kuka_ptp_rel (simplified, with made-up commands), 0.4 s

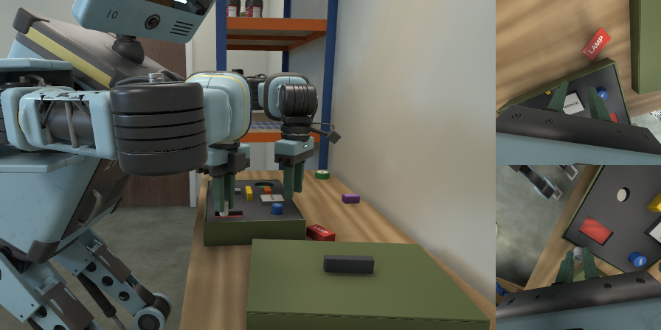R joints 123 36 -88 129 93 -92 -53, 372 -115 94, 0 -1 -100, 55 84 -1, 17. L joints 125 11 -92 86 94 -89 49, 515 0 96, 0 0 -100, -43 -90 0, 38. Torso joints 351. Base. Camera 499 -786 341, -11 97 -23, 99 12 1

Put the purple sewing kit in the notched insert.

R: PTP_REL {A1 -0.23, A2 -15.64, A3 -0.37, A4 -7.69, A5 -0.66, A6 0.69, A7 8.44}
R: GRIP(15.4)
L: PTP_REL {A1 -0.85, A2 6.29, A3 -0.08, A4 -7.56, A5 -0.58, A6 -0.48, A7 -0.88}
SET_torso({t1 2.3})
